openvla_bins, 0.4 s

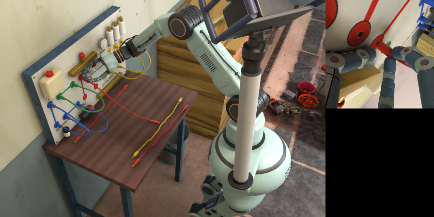R -338 -151 1406, -86 50 -9, 47 72 -51, 22, tips 0 -14 146, 18 19 151, 1 18 149. Base. Camera 1948, 1 -72 -70

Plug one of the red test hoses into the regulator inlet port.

127 126 129 128 128 128 14 128 128 128 128 128 128 128 128 128 128 128 128
